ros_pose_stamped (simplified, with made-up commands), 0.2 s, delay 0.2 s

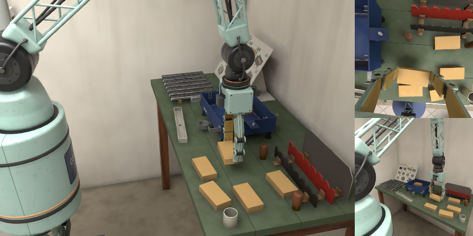R 685 3 94, 1 0 -100, -3 -100 0, 109. Base. Camera 337 -987 795, 13 86 -49, 99 -17 -3
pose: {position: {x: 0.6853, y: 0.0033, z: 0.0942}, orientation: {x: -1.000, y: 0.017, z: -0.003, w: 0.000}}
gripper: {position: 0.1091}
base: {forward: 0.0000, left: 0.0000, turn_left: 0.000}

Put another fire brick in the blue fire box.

pose: {position: {x: 0.6968, y: 0.0647, z: 0.1600}, orientation: {x: -1.000, y: 0.009, z: 0.000, w: -0.002}}
gripper: {position: 0.1003}
base: {forward: 0.0000, left: -0.0001, turn_left: 0.000}
